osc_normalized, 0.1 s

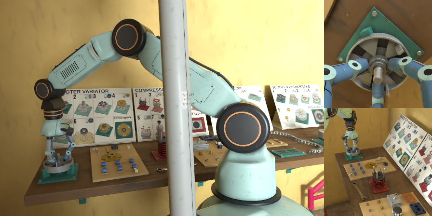R 422 423 65, 1 -3 -100, 0 100 -3, 33, tips 0 -24 146, 21 13 147, -21 12 146. Base. Camera -444 421 411, 88 -42 -20, -43 -90 1

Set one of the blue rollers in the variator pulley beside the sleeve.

[-0.005, -0.007, 0.105, -0.001, 0.000, -0.014, 0.53, 0.000, 0.000, 0.000, 0.000, 0.000, 0.000, 0.000, 0.000, 0.000, 0.000, 0.000, 0.000]
